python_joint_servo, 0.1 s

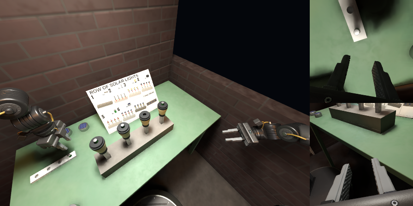R joints 67 73 -109 83 -14 65 -148, 426 -399 98, 7 95 -32, 100 -4 8, 35. L joints 104 70 -117 123 -74 -3 -122, 388 435 125, 1 -3 -100, 99 12 1, 38. Torso joints 700. Base. Camera 131 -2 660, 70 -1 -71, -2 -100 0
right.servo_j([1.167, 1.274, -1.898, 1.455, -0.250, 1.129, -2.591])
right.gripper.move(0.035)
left.servo_j([1.807, 1.218, -2.041, 2.139, -1.284, -0.050, -2.130])
left.gripper.move(0.038)
torso.move(0.700)
base.move(0.000, 0.000, 0.000)

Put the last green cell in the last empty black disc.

right.servo_j([1.165, 1.272, -1.898, 1.450, -0.249, 1.132, -2.591])
left.servo_j([1.766, 1.274, -2.065, 2.127, -1.275, -0.110, -2.209])
